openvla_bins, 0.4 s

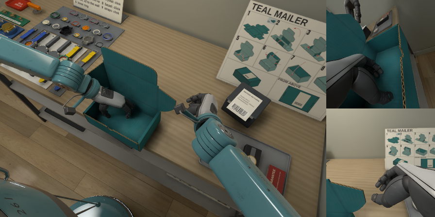R 73 -10 607, -49 -3 87, 71 -58 39, 18, tips 15 30 124, 21 63 125, 4 63 125. L -164 23 721, -3 55 84, -100 5 -7, 51, tips 15 -14 124, 21 -81 125, 4 -79 125. Base. Camera 652, 4 -52 -86

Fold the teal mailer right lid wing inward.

96 133 121 140 123 139 48 128 128 128 128 128 128 128 128 128 128 128 128 128 128 128 143 128 128 128 128 128 128 128 128 128 128 128 128
